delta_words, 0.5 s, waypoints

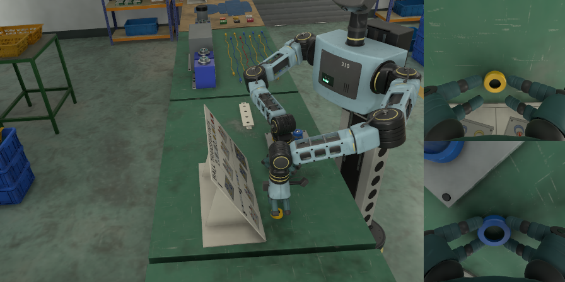R 205 895 1088, 0 100 0, 81 0 -58, 28, tips 19 -22 108, 19 22 109, -19 21 108, -19 -22 108. L 161 871 875, 0 100 0, 3 0 -100, 33, tips 19 25 109, 19 -25 110, -19 -25 109, -19 25 110. Base. Camera 889, -3 56 83, 100 6 0

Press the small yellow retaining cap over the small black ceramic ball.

R right 1 up 38 away 6 close 15t500507496i500487493m500488493r500513492 L right 0t500500501i500500500m500501499r500500499 B500500500
